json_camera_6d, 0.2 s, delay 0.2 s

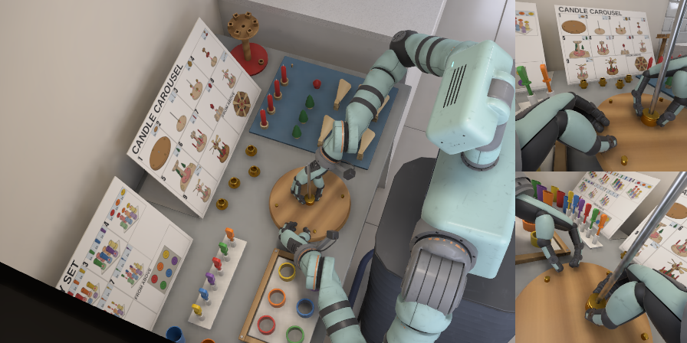R 132 68 1774, 12 74 66, -99 11 5, 20, tips 12 23 105, 18 55 105, 4 56 105. L 104 142 1739, 30 -26 92, 93 28 -22, 16, tips 13 -25 105, 18 -54 105, 3 -53 105. Base. Camera 2453, -8 -46 -89
{"right": {"position": [0.132, 0.068, 1.774], "rotation": [0.035, 0.658, -0.752, -0.993, 0.111, 0.050], "gripper": 0.020, "thumb": [0.012, 0.023, 0.105], "index": [0.018, 0.055, 0.105], "middle": [0.004, 0.056, 0.105]}, "left": {"position": [0.104, 0.142, 1.739], "rotation": [0.205, -0.923, -0.326, 0.933, 0.285, -0.219], "gripper": 0.016, "thumb": [0.013, -0.025, 0.105], "index": [0.018, -0.054, 0.105], "middle": [0.003, -0.053, 0.105]}, "base": [0.000, 0.000, 0.000]}

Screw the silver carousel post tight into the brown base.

{"right": {"position": [0.131, 0.067, 1.774], "rotation": [-0.703, 0.430, -0.566, -0.687, -0.617, 0.384], "gripper": 0.005, "thumb": [0.014, 0.036, 0.101], "index": [0.017, 0.047, 0.102], "middle": [0.004, 0.053, 0.104]}, "left": {"position": [0.105, 0.144, 1.743], "rotation": [0.200, -0.924, -0.325, 0.933, 0.281, -0.226], "gripper": 0.020, "thumb": [0.013, -0.025, 0.105], "index": [0.018, -0.053, 0.106], "middle": [0.002, -0.060, 0.109]}, "base": [0.000, 0.000, 0.000]}
